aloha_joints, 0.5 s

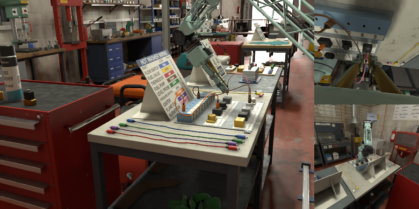R joints 37 50 76 -22 86 -29, 567 -561 946, -63 0 -78, 0 -100 1, 13. Torso joints 46. Base. Camera 231 980 1315, 40 -87 -28, -91 -41 -3
[0.643, 0.879, 1.326, -0.387, 1.509, -0.498, 0.08, 0.046, 0.000, 0.000, 0.000]

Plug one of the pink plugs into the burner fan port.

[0.639, 0.900, 1.330, -0.396, 1.495, -0.483, 0.00, 0.046, 0.000, 0.000, 0.000]
